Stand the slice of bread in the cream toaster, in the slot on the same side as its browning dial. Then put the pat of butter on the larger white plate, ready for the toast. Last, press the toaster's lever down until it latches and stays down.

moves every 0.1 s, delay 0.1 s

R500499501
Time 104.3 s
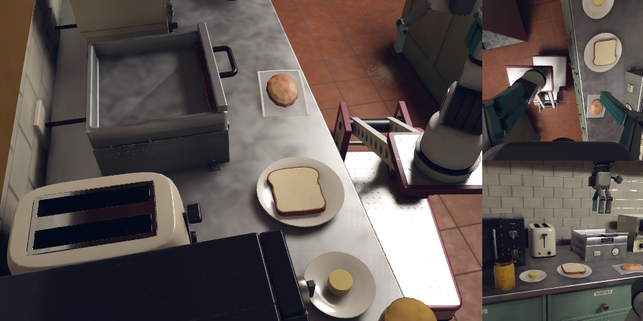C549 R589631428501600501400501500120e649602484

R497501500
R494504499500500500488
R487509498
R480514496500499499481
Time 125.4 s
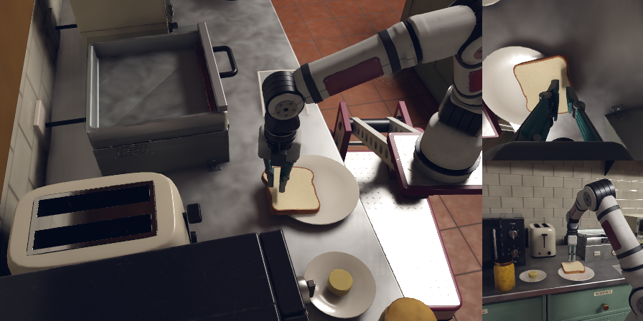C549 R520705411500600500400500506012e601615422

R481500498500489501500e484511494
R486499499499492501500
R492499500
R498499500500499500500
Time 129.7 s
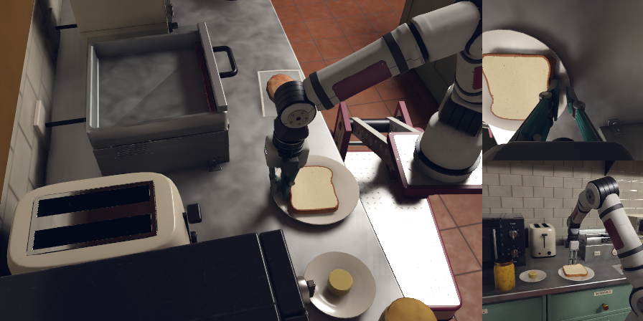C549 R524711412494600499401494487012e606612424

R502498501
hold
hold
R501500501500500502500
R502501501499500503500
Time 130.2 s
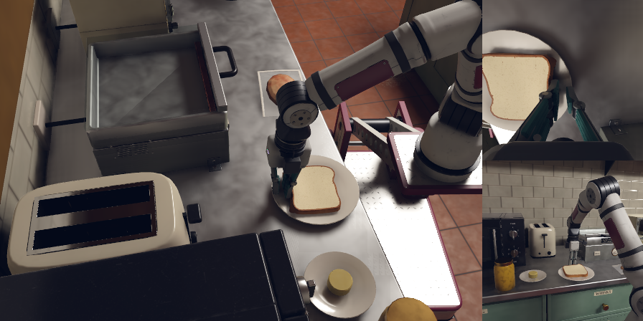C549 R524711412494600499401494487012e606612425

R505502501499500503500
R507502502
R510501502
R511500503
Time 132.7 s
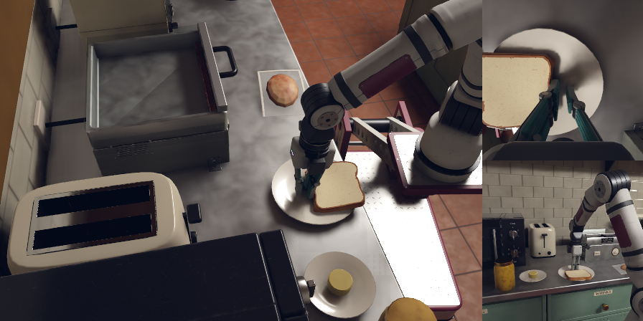C549 R538714414496600499401496487012e614607429

R514499502
R512499502
R509498502
hold
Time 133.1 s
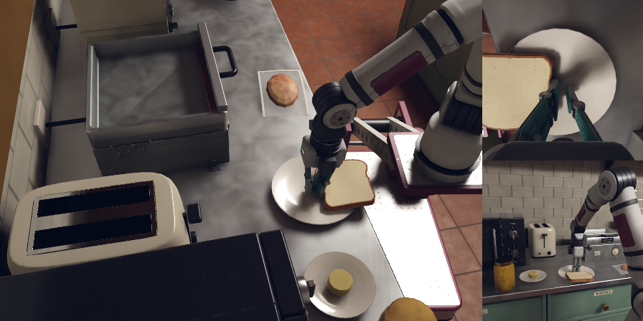C549 R544714415496600499401496487012e618606432

hold
hold
R498497500
R495494500
hold
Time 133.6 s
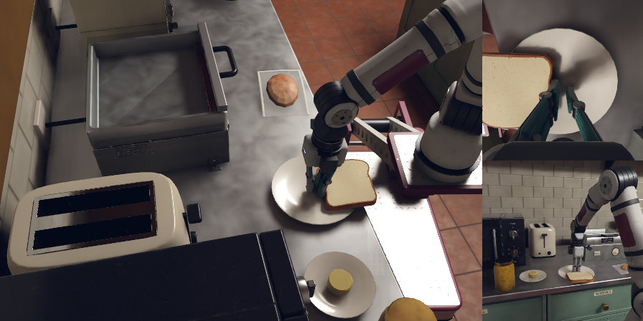C549 R544714415496600499401496487012e618605432

hold
hold
R500497501
R500493502e498494506
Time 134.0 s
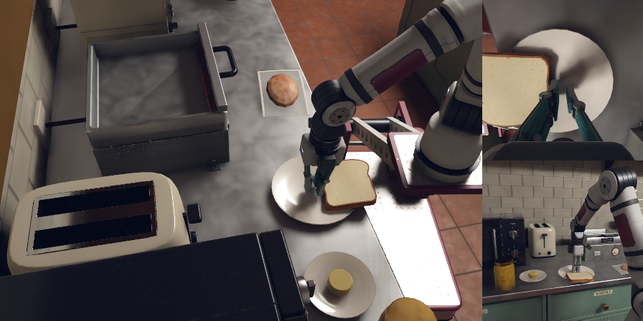C549 R543713415496600499401496487012e618605432

R501486503e497487512
R500480504e497482514
R501476502e497480515
R501472502e498479517
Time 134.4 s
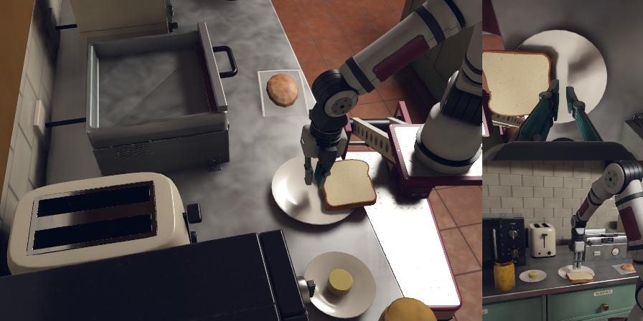C549 R543706416496600500401496487012e617600436

R501474502e498480515
R500477502e497481513
R500477502e497482512
R501480501e496483511
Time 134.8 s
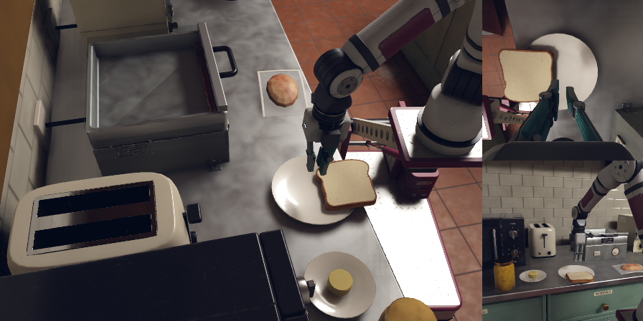C549 R543695417496600500401496487012e616591443

R501478500e496483513
R500478501e496483513
R501479501e496484513
R501481500e496485512
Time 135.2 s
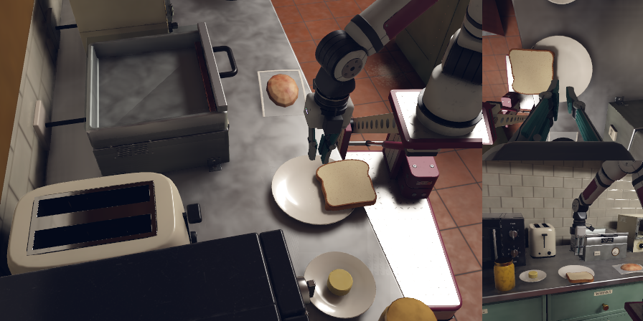C549 R543685417496600500401496487012e615582450

R500480500e495485512
R501478499e495485514
R501479499e494486514
R501482497e493488513
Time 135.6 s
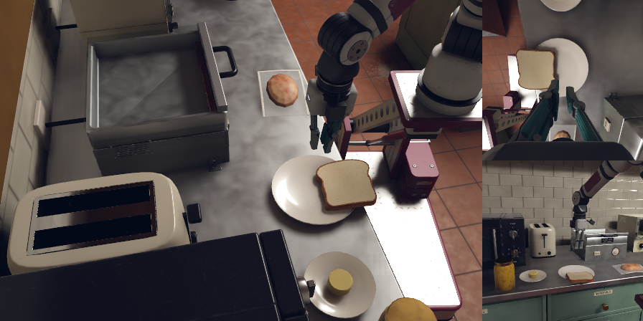C549 R543678417496600500401496487012e613577455

R501485496e492490511
R501490495e494494508
R501496496
hold
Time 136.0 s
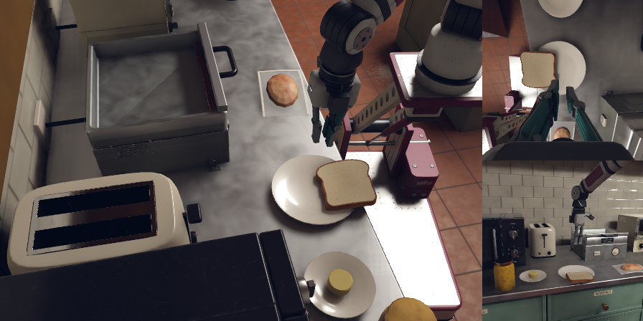C549 R543673415496600500401496487012e610573459

R500498501
hold
hold
R501500499
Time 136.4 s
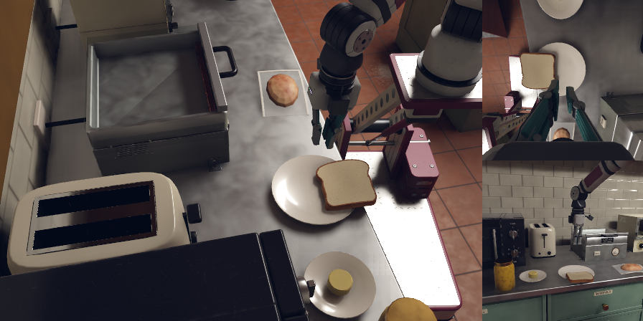C549 R543673414496600500401496487012e610573459

R501505496e498505496
R501513495e498510492
R501521495e500514488
R500524500e500515488
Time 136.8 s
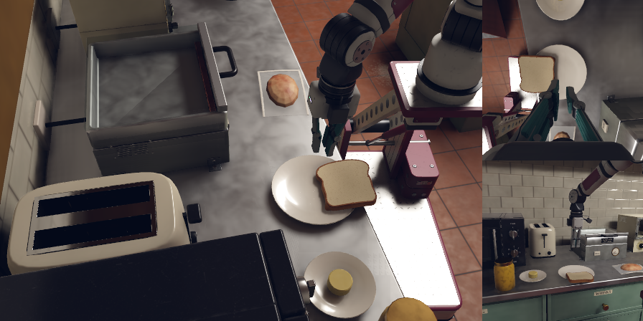C549 R543679412496600500401495487012e610577456

R500524501e500515489
R500520502e501514490
R501518503e502514491
R500517504e503514492
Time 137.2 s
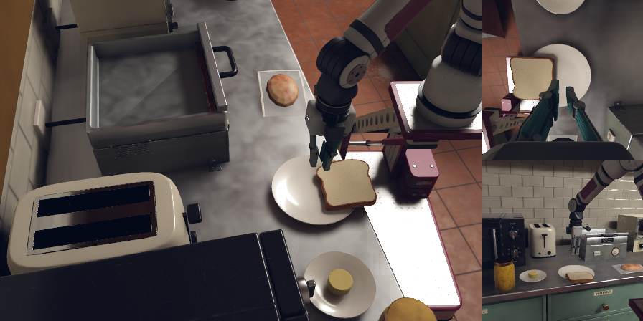C549 R543689412496600499401496487012e610582452

R500517504e503515493
R500512505e505515495
R501504505
R501499504
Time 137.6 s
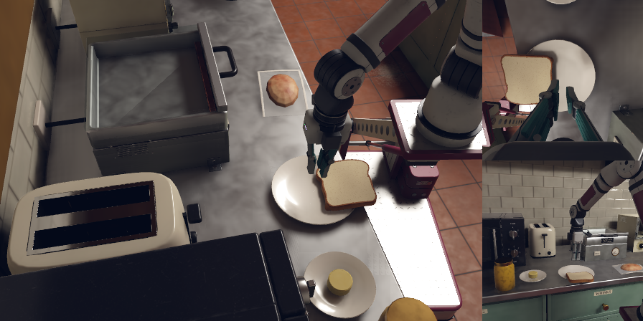C549 R543696414496600499401496487012e612589449

hold
hold
hold
R503500499500501502500
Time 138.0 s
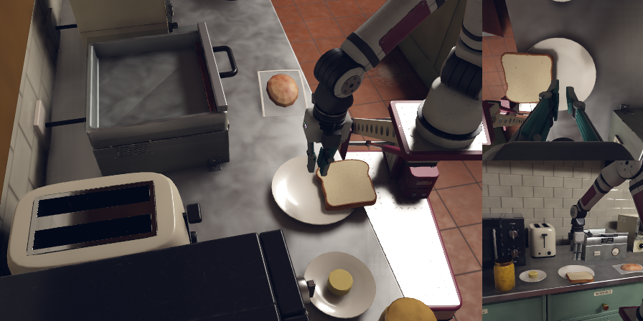C549 R543695415496600499401496487012e612588449

R507500498499503505500
R512501497499506509500
R517502496500508513500
R522503493500510514500
